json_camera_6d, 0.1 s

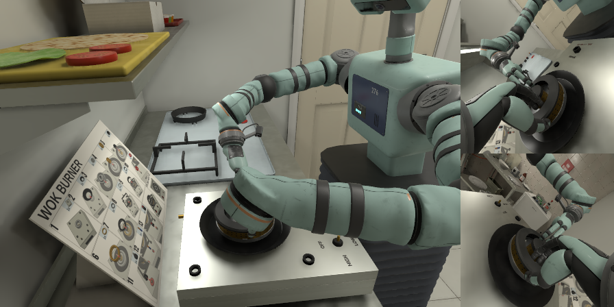R 26 93 685, 5 95 30, 8 30 -95, 25, tips 12 22 104, 20 58 105, 5 61 105. L 39 146 580, 2 81 59, 10 58 -80, 27, tips 13 -21 104, 20 -58 105, 5 -62 105. Base. Camera 537, -4 -88 -47
{"right": {"position": [0.026, 0.093, 0.685], "rotation": [0.995, -0.069, 0.067, 0.085, 0.299, -0.950], "gripper": 0.025, "thumb": [0.012, 0.022, 0.104], "index": [0.020, 0.058, 0.105], "middle": [0.005, 0.061, 0.105]}, "left": {"position": [0.039, 0.146, 0.580], "rotation": [0.995, -0.076, 0.070, 0.102, 0.585, -0.805], "gripper": 0.027, "thumb": [0.013, -0.021, 0.104], "index": [0.020, -0.058, 0.105], "middle": [0.005, -0.062, 0.105]}, "base": [0.000, 0.000, 0.000]}

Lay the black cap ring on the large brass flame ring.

{"right": {"position": [0.025, 0.083, 0.680], "rotation": [0.995, -0.070, 0.068, 0.086, 0.301, -0.950], "gripper": 0.026, "thumb": [0.013, 0.023, 0.104], "index": [0.020, 0.058, 0.105], "middle": [0.005, 0.064, 0.105]}, "left": {"position": [0.038, 0.137, 0.575], "rotation": [0.995, -0.076, 0.069, 0.100, 0.583, -0.806], "gripper": 0.028, "thumb": [0.013, -0.020, 0.104], "index": [0.020, -0.058, 0.105], "middle": [0.005, -0.065, 0.106]}, "base": [0.000, 0.000, 0.000]}
